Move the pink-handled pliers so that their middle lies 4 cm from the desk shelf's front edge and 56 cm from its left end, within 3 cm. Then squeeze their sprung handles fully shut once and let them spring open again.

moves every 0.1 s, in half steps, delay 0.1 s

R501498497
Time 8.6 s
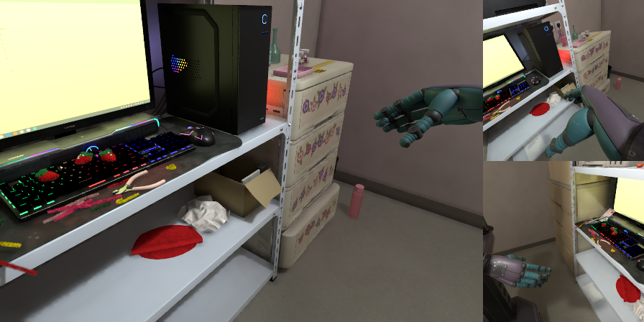C526 R570547377423563503505501600096t515488623i521606624m504606625r487607622l472604602e619432327

Rm500498500
Ri498500500m500481499r500489501l500498501
Ri496500500m500456485r500458494l502476507
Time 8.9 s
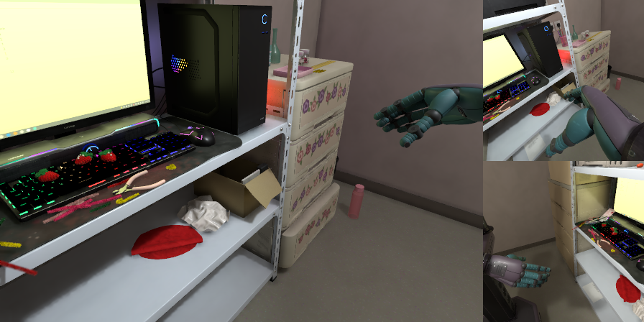C526 R570547377423563503505501600096t515488623i521606624m504604625r487606622l472604602e619431327

Ri495500500m502446462r502437467l506446496
Rm502460457r503451448l507440468
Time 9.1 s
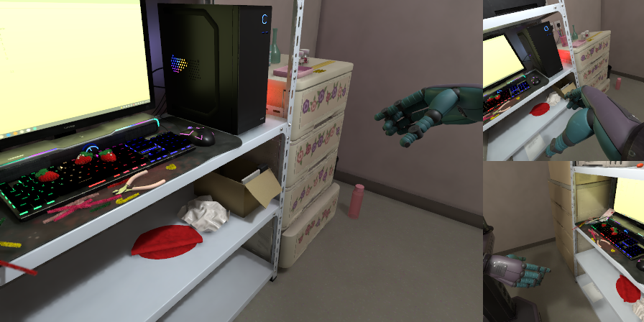C526 R570547377423563503505502600085t515488623i518605624m504571616r487575619l473588608e619431327

Ri498500500m502484470l505463455
Rl501490466
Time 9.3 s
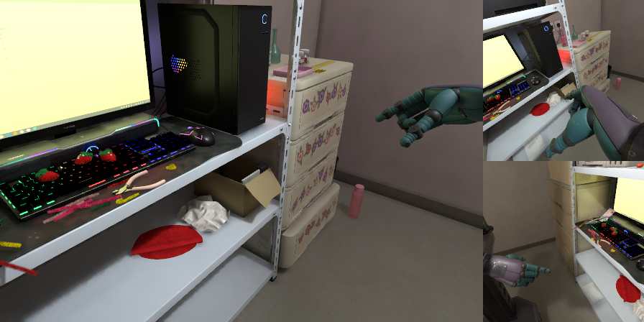C526 R570547377423563503505501600072t515488623i516604624m506545585r490540580l478541585e619431327

Rm500499494l500500486
Rm500500496r500500498l500502495
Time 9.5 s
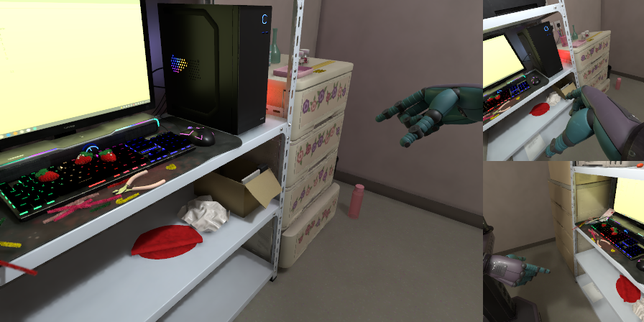C526 R570547377423563503505501600072t515488623i515605624m506544579r490540571l479538566e619431327

R499504498m500500497r500501496l500501497
R499516498e501518502
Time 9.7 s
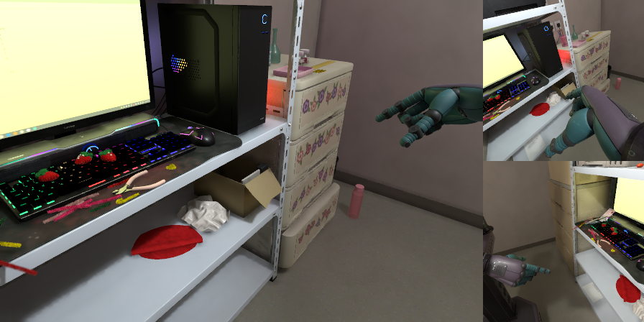C526 R570547377423563503505501600072t515488623i515605624m506544576r490540570l479538562e619431327

R501534497r500500498e500534500
R501550497r500500499e499552504
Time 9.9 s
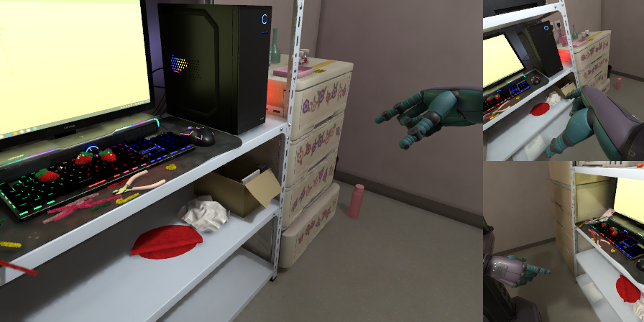C526 R570548377423564503505501600072t515488623i515606624m506544575r490540567l478539560e619432327

R501562497e501560515
R501562497e501560515
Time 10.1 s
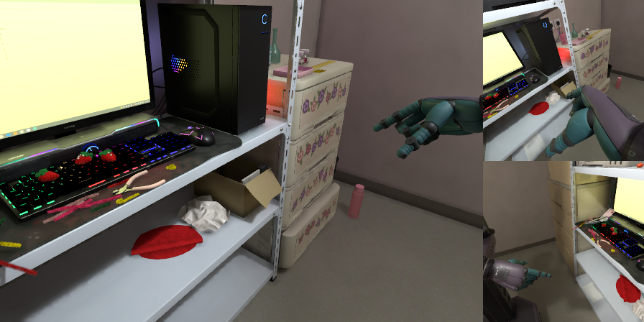C526 R570552377423564503505501600072t515488623i515606624m506544575r490540567l478539560e619436328

R501558497e501558508
R501554497e501554502
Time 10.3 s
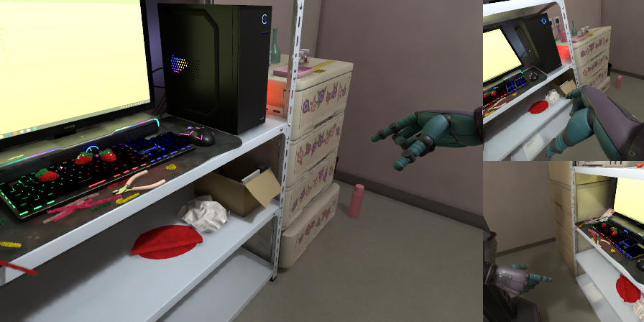C526 R570558377423563503505502600072t515488623i515606624m506544575r490540566l478539560e619441329

R501550497e499554498
R499550498e499552498
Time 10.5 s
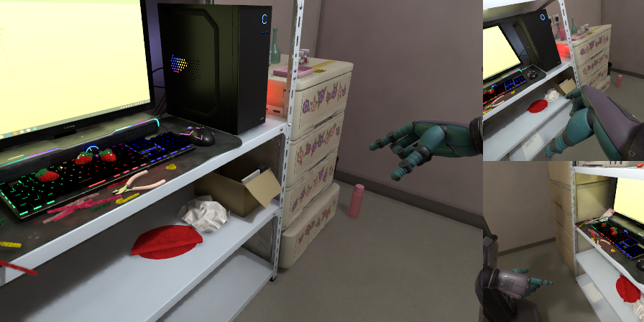C526 R570563377423563503505501600072t515488623i515606624m506544575r490540566l478539560e619446329

R499548498e499552496
R499542498e497546486
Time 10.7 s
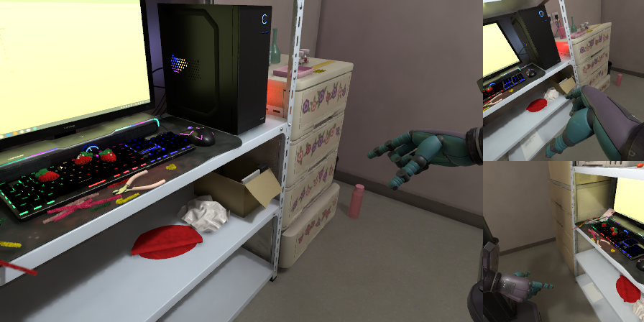C526 R570566377423563503505501600072t515488623i515606624m506544575r490540566l478539560e619450329

R501528497e498532482
hold
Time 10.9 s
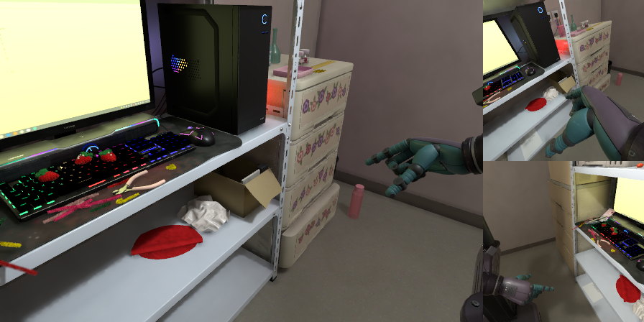C526 R570571377423563503505501600072t515488623i515606624m506544575r490540566l478539560e619454329

hold
hold
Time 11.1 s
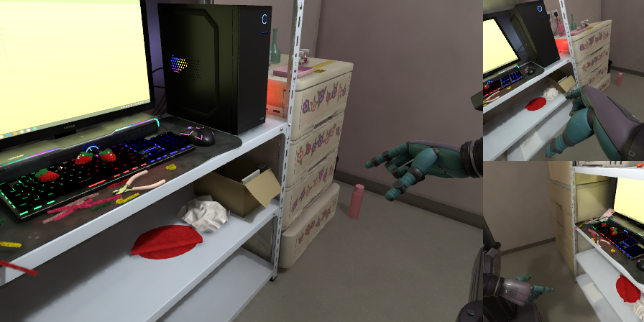C526 R570572377423563503505501600072t515488623i515606624m506544575r490540566l478539560e619456327

hold
Re488500502
Re470500500
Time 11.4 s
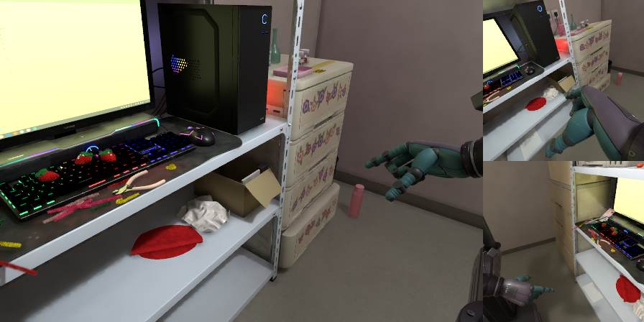C526 R570572377423563503505502600072t515488623i515606624m506544575r490540566l478539560e619456327

Re456498501
Re449498499
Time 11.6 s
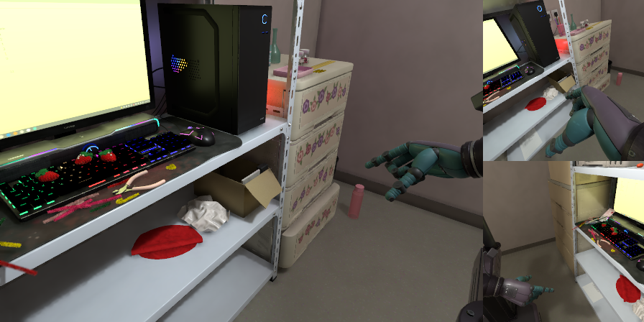C526 R570572377423563503505502600072t515488623i515606624m506544575r490540566l478539560e617456327

Re447500500
Re447502500
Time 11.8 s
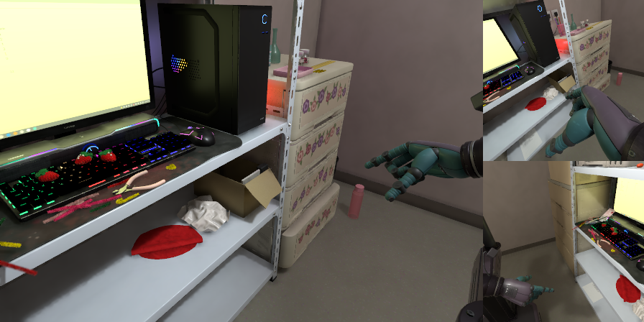C526 R570572377423563503505501600072t515488623i515606624m506544575r490540566l478539560e613456327

Re447504500
Re444504499
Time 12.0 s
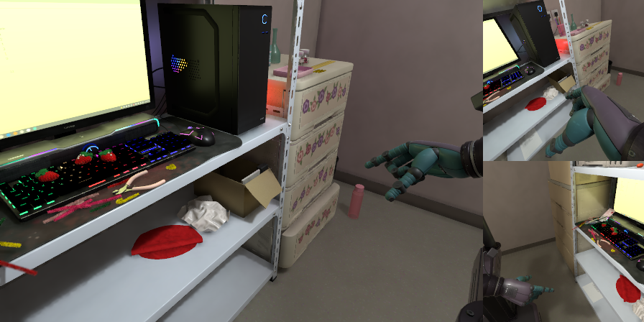C526 R570572377423563503505502600072t515488623i515606624m506544575r490540566l478539560e608456327

Re444506499
Re442508499
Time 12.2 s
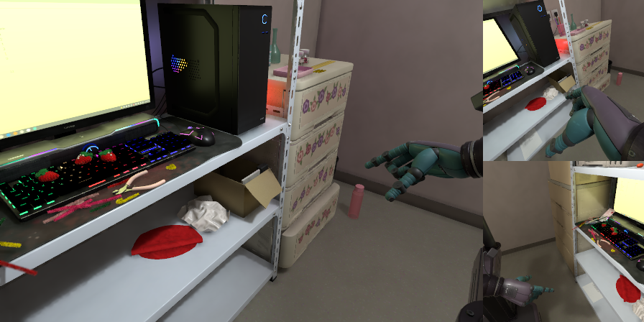C526 R570572377423563503505502600072t515488623i515606624m506544575r490540566l478539560e604457327

Re440510498
R499500498t500505501i500495501e442512497
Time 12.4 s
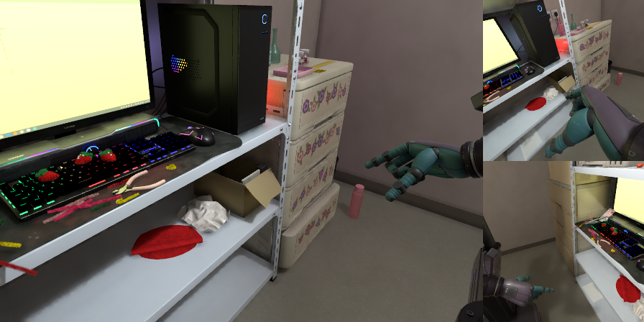C526 R570572377423563503505501600072t515488623i515606624m506544575r490540566l478539560e599457327

R487498500501500497500t500512501i500489501e454506491
R473498503501498496500t500514501i500487501e469500484
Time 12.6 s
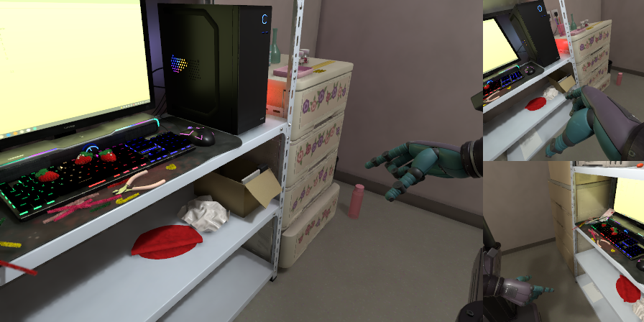C526 R570572377423563503505502600070t515489623i515604624m506544575r490540566l478539560e594458327

R448496510501498491500t500511498i500486494
R424494514502496487500t500510492i500487486
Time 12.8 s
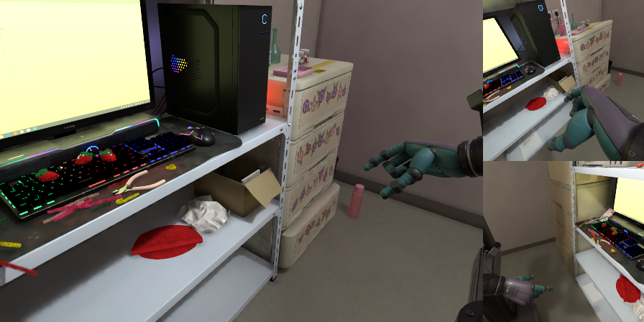C526 R569572377423564502504501600055t515499624i515594625m506544575r490540566l478539560e591458326

R399490519504494482500t501513483i501488483
R383490523503494480500i501490489
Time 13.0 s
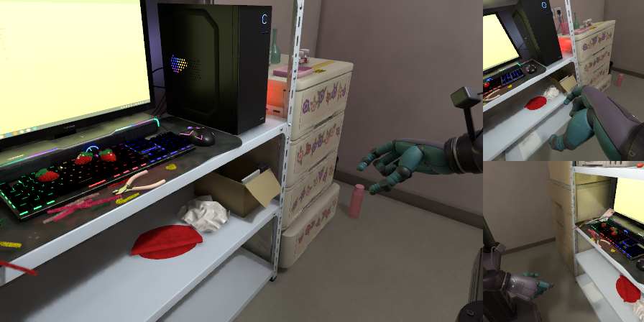C526 R563572379426567502503501600043t515506622i515583619m506544575r490540566l478539560e590457323

R371490525503492478500t500511490i501490496e462496454
R366488524503492478500t500510497i501488500
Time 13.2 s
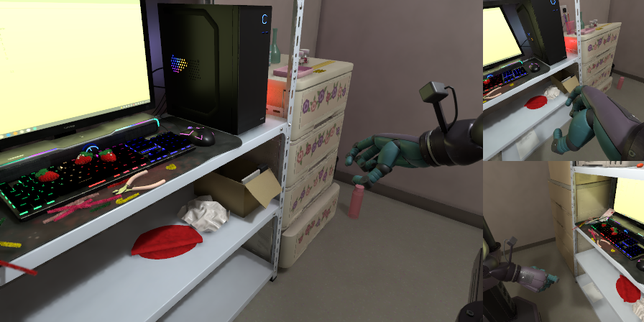C526 R554571381430571501501500600031t517515610i516577608m506544575r490540566l478539560e588456318

R364488523505492477500t501510499i502488500
R364488523505494477500t501509500i501495500
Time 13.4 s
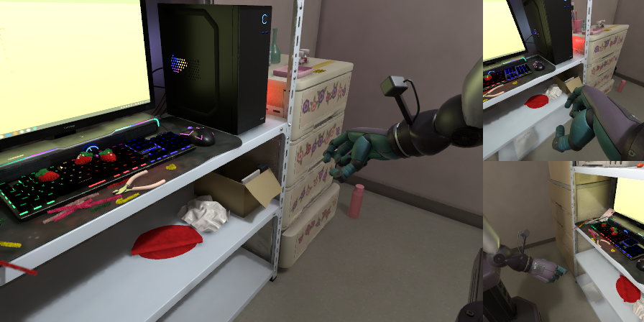C526 R543571383434575500499500600021t516521607i517570608m506544574r490540566l478539560e584456315

R366490524505494477500i501496500
R366490524503494478500t501505500
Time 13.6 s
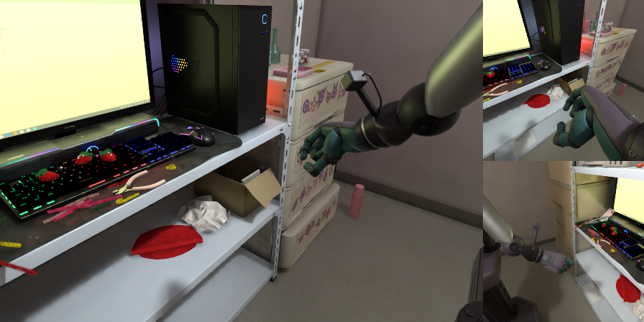C526 R532570385439580499497498600012t517526607i518564608m506544574r490540566l478539560e581457313

R366490524503492478500t500496499i500496499l501500499
R366490524502492476500t500503497i501491496m500500497r500500497l501500498
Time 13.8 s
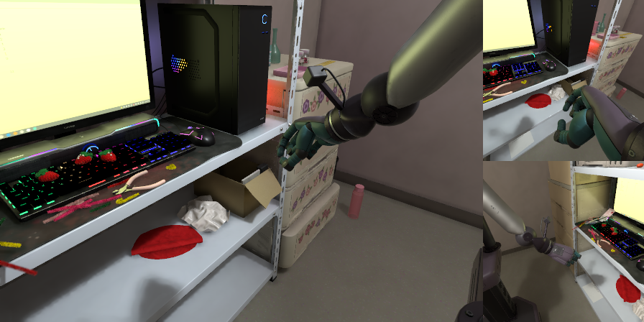C526 R524570387444583499495498600009t517529607i518563608m506544574r490540566l478539560e576459312

R367490526504492475500t500502500i499500500m501500500r499500500l501500500
R367490526505492477500m500500501r500500501l500500501e446542528
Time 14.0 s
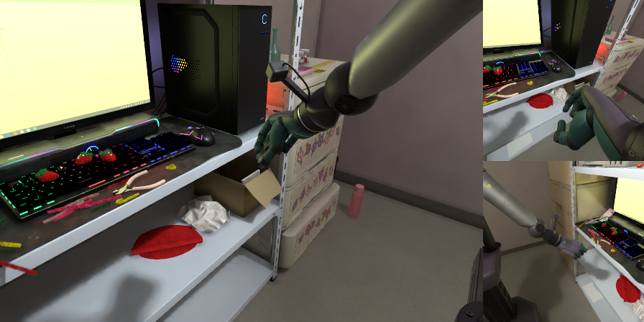C526 R510569390451587498492498600008t517528606i519559607m506544574r490540565l479539559e572461313

R369492526505492477500t500500501i500502501r500500501l500500501e445548537
R372496527503494480500t500501500i500501500e446556545
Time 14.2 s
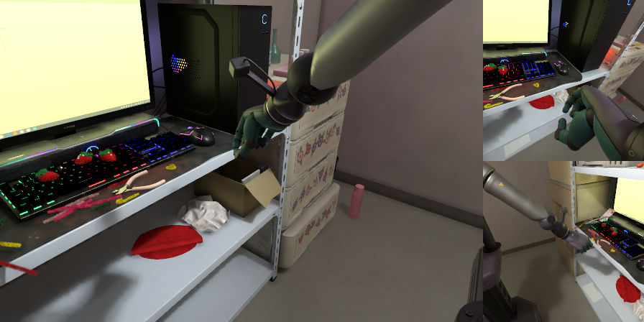C526 R499568392457590497489498599005t518532606i518560607m507544574r490540566l479539559e567464315

R377506525504494482500e440566545
R385520522503494484500
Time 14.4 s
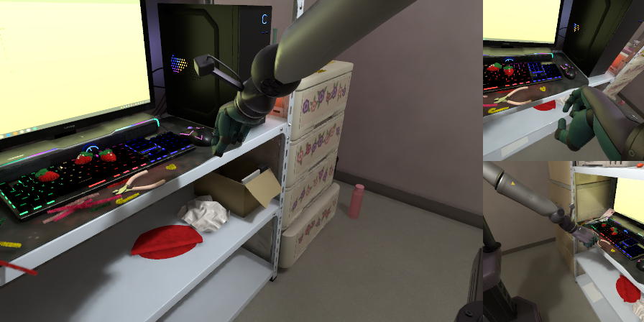C526 R488568395463593497487498599005t518532606i518560607m506544574r490540566l479539560e563468319

R393532521503496484500
R400542519502496487500
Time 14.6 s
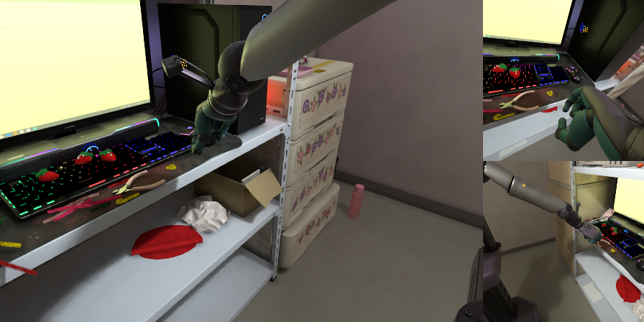C526 R481569396467594497486498599005t518533606i518561608m506544574r490540566l479539560e558474323

R411544517502496489500
R424540514504496492500
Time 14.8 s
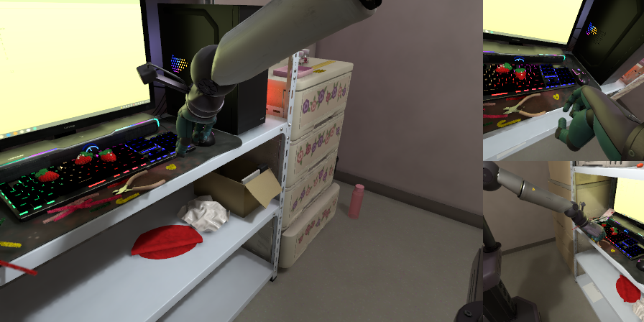C526 R470573399473596497484499599005t518533606i518561608m506544574r490540566l479539560e553481326

R445530511502498495500
R462520507
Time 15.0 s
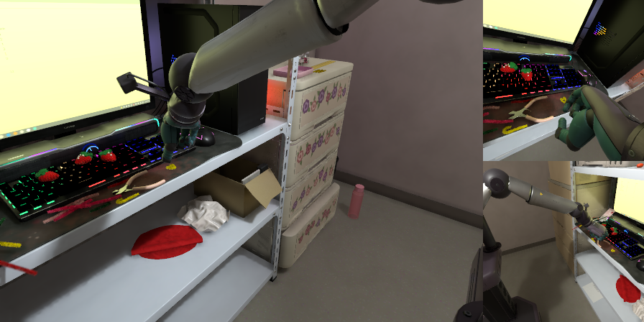C526 R463577400476597497483499599005t518533606i518561608m506544574r490540566l479539560e548489328

R480510503501500497500
R490504501
